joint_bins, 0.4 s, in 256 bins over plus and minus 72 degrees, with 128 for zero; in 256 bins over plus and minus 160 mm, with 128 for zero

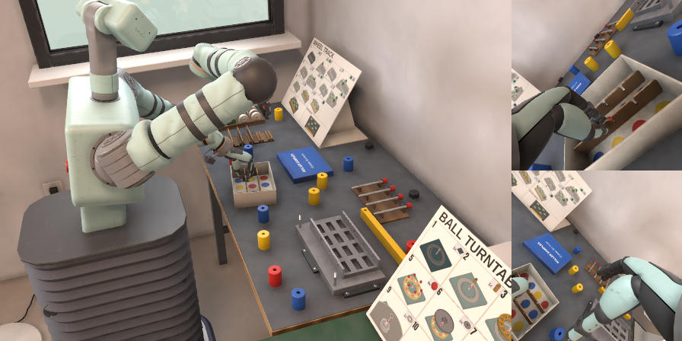R joints 123 40 -80 120 -135 108 -107, 404 24 1071, 0 0 -100, 100 0 0, 81, tips 13 -10 103, 18 89 104, 3 90 105. L joints 37 45 -53 134 46 -108 103, 405 118 819, 7 -3 -100, -99 12 -7, 0, tips 13 -33 105, 18 -44 106, 4 -45 105. Torso joints 214. Base. Camera 111 -1150 1648, 21 82 -53, 96 -29 -6

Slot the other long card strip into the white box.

128 128 128 128 128 128 128 255 128 128 128 128 128 128 128 128 128 127 128 127 127 125 130 127 0 127 133 130 129 123 130 128 126 129 128 128 128 128
